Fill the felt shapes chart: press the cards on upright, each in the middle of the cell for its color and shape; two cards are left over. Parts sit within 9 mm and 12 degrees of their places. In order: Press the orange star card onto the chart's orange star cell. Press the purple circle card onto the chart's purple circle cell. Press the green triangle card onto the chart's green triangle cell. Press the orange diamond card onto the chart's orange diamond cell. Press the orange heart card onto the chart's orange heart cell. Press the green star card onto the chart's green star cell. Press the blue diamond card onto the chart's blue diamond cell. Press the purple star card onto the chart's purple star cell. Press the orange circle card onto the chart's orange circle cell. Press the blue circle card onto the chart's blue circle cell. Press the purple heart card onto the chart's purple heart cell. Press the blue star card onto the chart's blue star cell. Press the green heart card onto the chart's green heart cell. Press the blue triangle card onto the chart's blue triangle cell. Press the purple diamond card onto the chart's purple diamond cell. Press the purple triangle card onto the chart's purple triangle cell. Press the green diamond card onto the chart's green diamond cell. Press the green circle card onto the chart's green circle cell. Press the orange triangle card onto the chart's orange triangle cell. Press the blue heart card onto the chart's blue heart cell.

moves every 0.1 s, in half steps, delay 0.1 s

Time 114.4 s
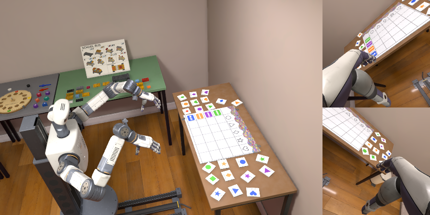C539 R450795516500600500599500516096t515488623i521606624m504606625r487607622l472604602e384795459 L449810626500600500401500484096t515512623i521394624m504394625r487393622l472396602e378801678

hold
R500496500 L500496500
R500486500e500486500 L500486500e500486500
R500472500e500472500 L500472500e500472500
R500458500e500458500 L500458500e500458500
R498448500e502452502 L498448500e500452498
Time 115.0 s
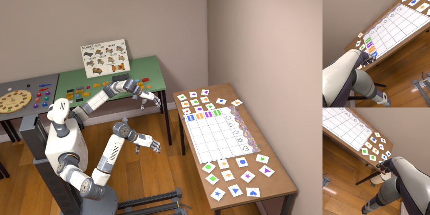C539 R450792516500600500599500516096t515488623i521606624m504606625r487607622l472604602e384793460 L450807626500600500401500484096t515512623i521394624m504394625r487393622l472396602e378798678

R500444500e501448504 L500444500e500448498
R500446500e502450502 L500446500e500450498
R500452500e500452500 L500452500e500452500
R500454500e500452500 L500454500e500454500
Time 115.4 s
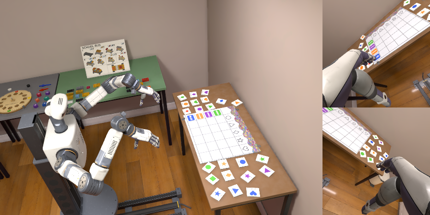C539 R450782516500600500599500516096t515488623i521606624m504606625r487607622l472604602e385783460 L449796626500600500401500484096t515512623i521394624m504394625r487393622l472396602e378789677

R500456500e500454500 L500456500e500454500
R500454500e500454500 L500454500e500454500
R500454500e500454500 L500454500e500454500
R500454500e500454500 L500454500e500454500
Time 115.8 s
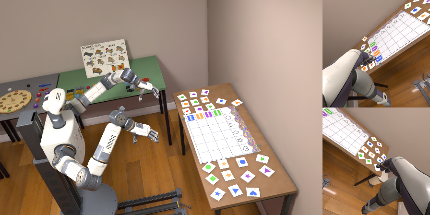C539 R450773516500600500599500516096t515488623i521606624m504606625r487607622l472604602e385774460 L449787626500600500401500484096t515512623i521394624m504394625r487393622l472396602e378779677

R500454500e500454500 L500456500e500454500
R500454500e500454500 L500456500e500454500
R500456500e500456500 L500456500e500456500
R500460500e500458498 L500460500e500458500
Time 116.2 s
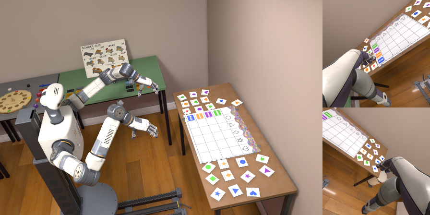C539 R450764516500600500599500516096t515488623i521606624m504606625r487607622l472604602e385765460 L449778626500600500401500484096t515512623i521394624m504394625r487393622l472396602e378770677

R500470500e499462494 L500470500e499464504
R500484500 L500484500
hold
hold
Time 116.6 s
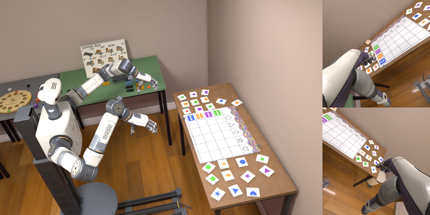C539 R450757516500600500599500516096t515488623i521606624m504606625r487607622l472604602e384758459 L449772626500600500401500484096t515512623i521394624m504394625r487393622l472396602e378763678

hold
hold
hold
L500498500 B501500500
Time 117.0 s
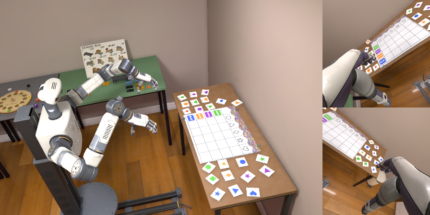C539 R450758516500600500599500516096t515488623i521606624m504606625r487607622l472604602e384758459 L449772626500600500401500484096t515512623i521394624m504394625r487393622l472396602e378764678

B505500500
B513500500
B522500500
B531500500
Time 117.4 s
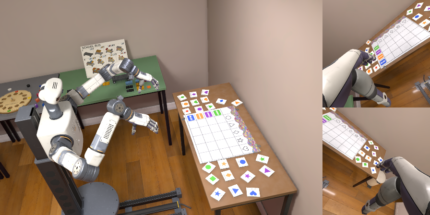C539 R452757517500600500599500516096t515488623i521606624m504606625r487607622l472604602e387758460 L452772626500600500401500484096t515512623i521394624m504394625r487393622l472396602e380764678

B538500500
B545500500
B551500500
B557500500
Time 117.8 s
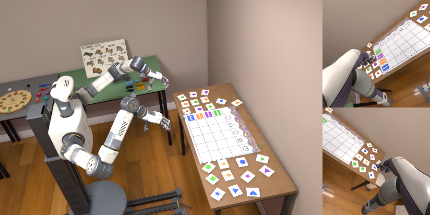C539 R470757520500600500599500516096t515488623i521606624m504606625r487607622l472604602e402758462 L469772629500600500401500484096t515512623i521394624m504394625r487393622l472396602e395764681

B562500500
B566500500
B569500500
B571500500
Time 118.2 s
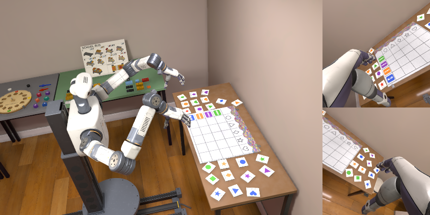C539 R496758524500600500599500516096t515488623i521606624m504606625r487607622l472604602e427758466 L496772633500600500401500484096t515512623i521394624m504394625r487393622l472396602e421764685

B573500500
B572501501
B572501501
B570500500
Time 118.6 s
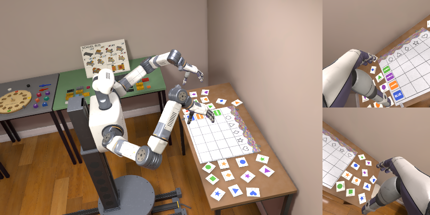C539 R527758529500600500599500516096t515488623i521606624m504606625r487607622l472604602e458758471 L526772638500600500401500484096t515512623i521394624m504394625r487393622l472396602e451764690

B567499500
B562500500
B558500500
B552500500
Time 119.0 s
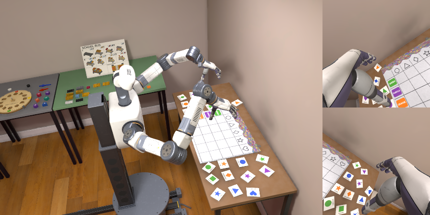C539 R555758533500600500599500516096t515488623i521606624m504606625r487607622l472604602e486758476 L555772643500600500401499484096t515512623i521394624m504394625r487393622l472396602e479764694

B546500500
B540500500
B532500500
B524500500
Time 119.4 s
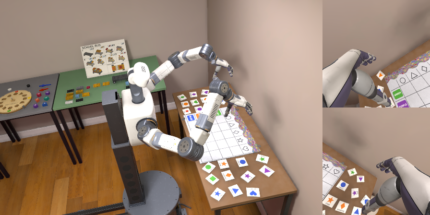C539 R574758537500600500599500516096t515488623i521606624m504606625r487607622l472604602e506758479 L573772646500600500401499484096t515512623i521394624m504394625r487393622l472396602e499764697

B516500500
B508500500
hold
hold
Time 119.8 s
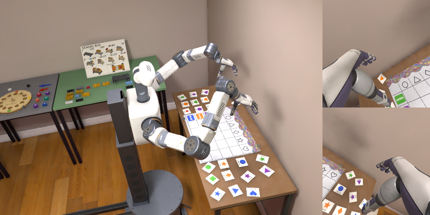C539 R580758538500600500599500516096t515488623i521606624m504606625r487607622l472604602e514758480 L579772647500600500401499484096t515512623i521394624m504394625r487393622l472396602e507764699

hold
hold
hold
E501504
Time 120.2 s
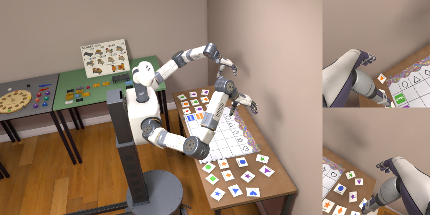C539 R579758537500600500599500516096t515488623i521606624m504606625r487607622l472604602e514758480 L579772647500600500401500484096t515512623i521394624m504394625r487393622l472396602e507764699

E504523
E509551
E513574
E514579
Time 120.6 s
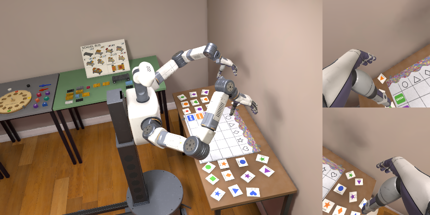C539 R579758537500600500599500516096t515488623i521606624m504606625r487607622l472604602e514758480 L579772647500600500401500484096t515512623i521394624m504394625r487393622l472396602e507764699

E511560
hold
hold
hold
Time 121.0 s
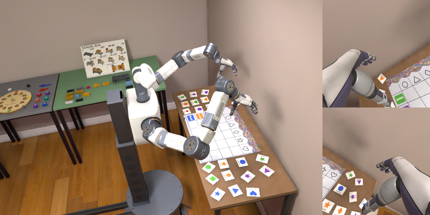C539 R579758537500600500599500516096t515488623i521606624m504606625r487607622l472604602e514758480 L579772647500600500401500484096t515512623i521394624m504394625r487393622l472396602e507764699

hold
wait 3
Lm500503500
Li498500500m500520498r500513502l500503502
Li496500500m500547483r500540494l502524507
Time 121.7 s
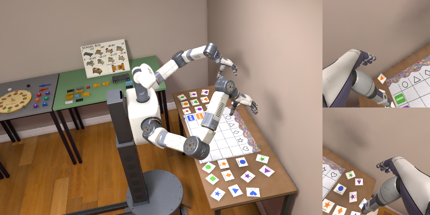C539 R579758537500600500599500516096t515488623i521606624m504606625r487607622l472604602e514758480 L579772647500600500401500484096t515512623i521394624m504396625r487394622l472396602e507764699

Li495500500m502555459r502560468l506556494
Lm502537455r503549450l507560465
Li498500500m502514469r503522455l504536454
Ll501507468
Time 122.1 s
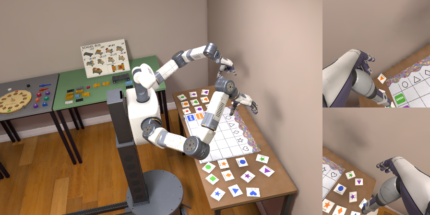C539 R579758537500600500599500516096t515488623i521606624m504606625r487607622l472604602e514758480 L579772647500600500401500484072t515512623i516396624m506455581r490459581l479460583e507764699

Ll500499487
Lm500500499r500500498l501499496
Rm500497500 Lr500500498l501500497
Ri498500500m500480498r500487501l500497502
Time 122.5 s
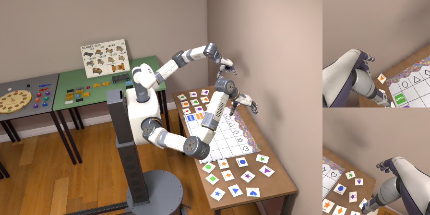C539 R579758537500600500599500516096t515488623i521606624m504606625r487607622l472604602e514758480 L579772647500600500401500484072t515512623i515394624m506457575r490460567l479461561e507764699

Ri496500500m501453483r500460494l502476507 Ll500500499
Ri495500500m502445459r502440468l506444494
Rm502463455r503451451l507440465
Ri498500500m501486469r503478455l504465454
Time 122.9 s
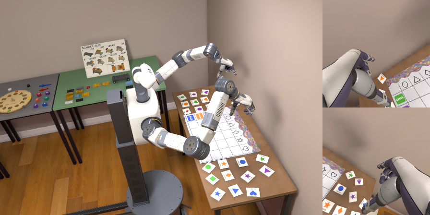C539 R579758537500600500599500516074t515488623i517605624m505550595r488551602l476559604e514758480 L579772647500600500401500484072t515512623i515394624m506457575r490460566l479461560e507764699

Rl501493468
Rl500501487
Rm500500499r500500497l501500495
R500500502l501500497
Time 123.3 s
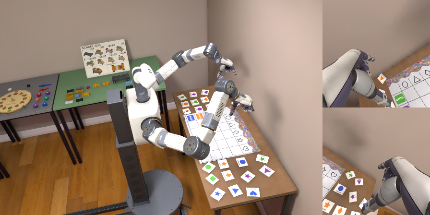C539 R579758537500600500599500516072t515488623i515605624m506543575r490540567l478539562e514758480 L579772647500600500401500484072t515512623i515394624m506457575r490460566l479461560e507764699

R500504508506500501500
R501508521512500503500
R503514533522500503500
R502516546530500505500
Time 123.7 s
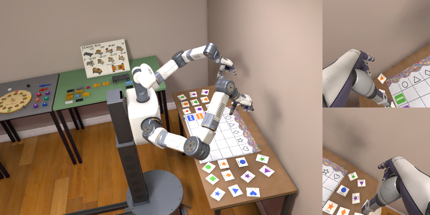C539 R579759540499600505599500516072t515488623i515606624m506543575r490540566l479539560e514758480 L579772647500600500401500484072t515512623i515394624m506457575r490460566l479461560e507764699

R501518560539500509500
R496520571546500512500
R492518580555502519500e504528493
R487512587564504525500
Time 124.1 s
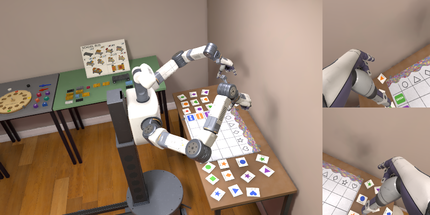C539 R579762553493595532599502516072t515488623i515606624m506543575r490540566l479539560e516763480 L579772647500600500401500484072t515512623i515394624m506457575r490460566l479461560e507764699

R484502591573506533500
R479494592581508543500
R477482585585512552500
R477470575590514563500
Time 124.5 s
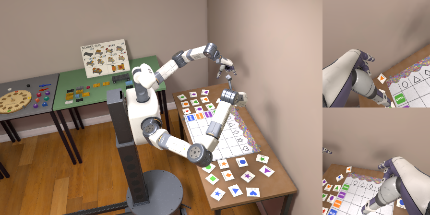C539 R575761573476564573597518516072t515488623i515606624m506543575r490540566l479539560e517770479 L579772647500600500401500484072t515512623i515394624m506457575r490460566l479461560e507764699

R482458560594516574500
R493450541598516586500
R507446522599516596500
R520448504597514606500
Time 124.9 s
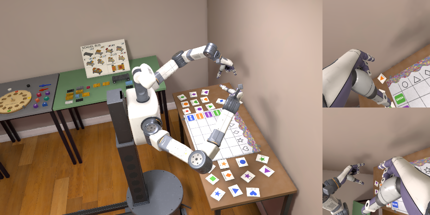C539 R572750585470494595581551529072t515488623i515606624m506543575r490540566l479539560e518780477 L579772647500600500401500484072t515512623i515394624m506457575r490460566l479461560e507764699

R529456488596512612500
R540472476594510618500
R551494464595508624500
R562520452595506626500
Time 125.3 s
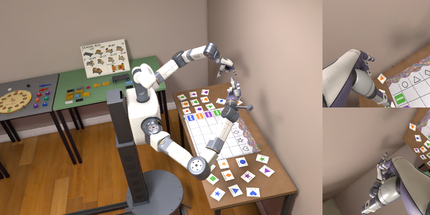C539 R579740581510429569536568565072t515488623i515606624m506543575r490540566l479539560e516789475 L579772647500600500401500484072t515512623i515394624m506457575r490460566l479461560e507764699

R568548444596504628500
R569578440596506628500
R561606440594508628500e481538492
R548628443591512625500e478532489
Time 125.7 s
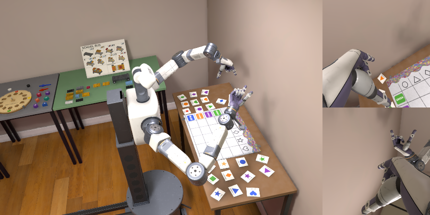C539 R595751568576438520495525597072t515488623i515606624m506543575r490540566l479539560e512797473 L579772647500600500401500484072t515512623i515394624m506457575r490460566l479461560e507764699

R532646448590516621500e478530489
R512660454587522616500e479528491
R493668459582528611500e479524491
R473666463575532603500
